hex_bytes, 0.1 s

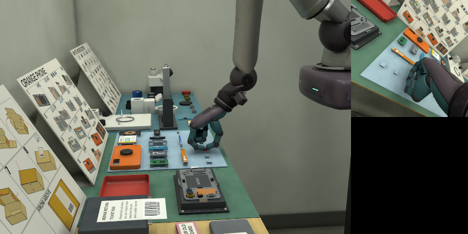R 74 397 1119, 0 100 0, -100 0 -6, 0, tips 18 35 106, 19 55 108, 6 44 68, -9 40 60, -20 39 55. Base. Camera 406, -1 25 97, 100 2 0

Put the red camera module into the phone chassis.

8017F97EB800800800FED800800800800800800800800800800800800800800800800800800
